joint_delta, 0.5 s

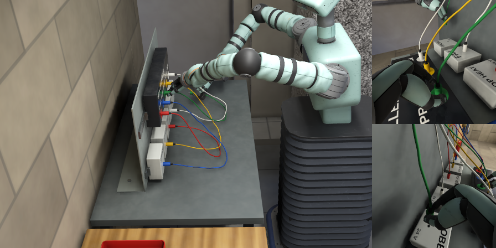R joints 75 77 -101 103 -62 -12 92, 564 -275 59, 78 -9 -62, 12 99 1, 2, tips 13 30 104, 13 51 105, 6 37 53. L joints 117 40 -117 87 27 -9 39, 645 0 218, 78 -1 -63, 1 100 0, 11, tips 13 -23 104, 13 -56 105, 5 -37 62. Torso joints 246. Base. Camera 419 1623 1117, 9 -83 -54, -100 -6 -7

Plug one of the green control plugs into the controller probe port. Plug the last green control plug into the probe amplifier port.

R228409927391393792286498t503520492i504480491m500500500 L501501499500500501500500t500500500i500501500m500500500 B500500500
